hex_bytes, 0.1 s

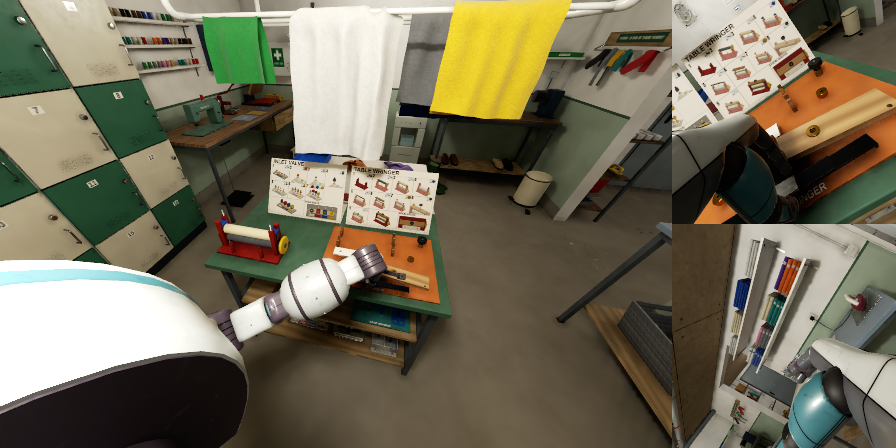R 647 338 -164, 24 -15 96, 97 -3 -25, 119, tips 21 -14 152, 30 130 154, 6 130 155. L 139 706 537, -1 100 0, -22 0 -97, 31, tips 22 -33 153, 30 -84 155, 6 -85 154. Base. Head 37 39. Camera 749, 0 63 78, 100 0 0

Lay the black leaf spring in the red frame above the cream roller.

8008008008008008000008008008008008008008008008008007FD820800800800C337FB81E80B800800800800812805800800800800800
